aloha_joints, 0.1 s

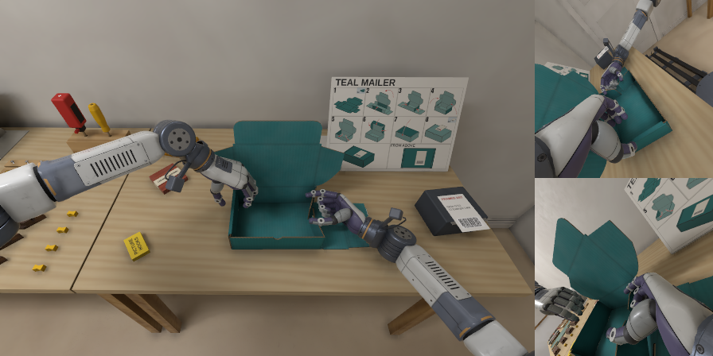R joints 11 32 -29 79 140 -37 -21, 539 -118 75, -1 100 -4, 100 1 -1, 48, tips 17 3 124, 15 90 125, 6 43 74, -10 40 66, -21 39 59. L joints 68 40 -80 92 99 -58 -46, 522 86 122, 0 0 -100, 0 100 0, 44, tips 15 -17 124, 21 -77 125, 4 -77 125, -12 -76 121, -28 -79 109. Torso joints 692. Base. Head 0 48. Camera 125 2 652, 67 0 -74, 0 -100 0
[1.187, 0.692, -1.398, 1.607, 1.725, -1.021, -0.810, 0.46, 0.015, -0.017, 0.124, 0.021, -0.077, 0.125, 0.004, -0.077, 0.125, -0.012, -0.076, 0.121, -0.028, -0.079, 0.109, 0.191, 0.564, -0.498, 1.387, 2.437, -0.644, -0.359, 0.50, 0.017, 0.003, 0.124, 0.015, 0.090, 0.125, 0.006, 0.043, 0.074, -0.010, 0.040, 0.066, -0.021, 0.039, 0.059, 0.692, 0.000, 0.000, 0.000, 0.003, 0.838]

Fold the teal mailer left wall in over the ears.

[1.185, 0.590, -1.413, 1.565, 1.673, -1.000, -0.744, 0.46, 0.015, -0.018, 0.124, 0.021, -0.077, 0.125, 0.004, -0.077, 0.125, -0.012, -0.076, 0.121, -0.027, -0.078, 0.109, 0.192, 0.558, -0.503, 1.361, 2.437, -0.650, -0.357, 0.54, 0.009, 0.001, 0.123, 0.010, 0.093, 0.124, 0.006, 0.043, 0.074, -0.010, 0.040, 0.066, -0.021, 0.039, 0.060, 0.691, 0.000, 0.000, 0.000, 0.003, 0.838]
